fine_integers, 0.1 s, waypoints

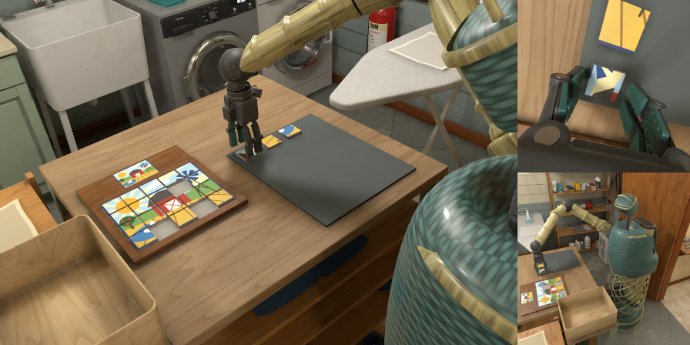R 824 -134 46, 0 0 -100, -100 5 0, 62. Base. Camera -112 534 794, 64 -48 -59, -65 -76 -8
82431,-13369,4613,-21692,22723,33,6169,0,0,0

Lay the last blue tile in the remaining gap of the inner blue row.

82437,-13595,4518,-21879,22576,-3,6168,-1,3,-8
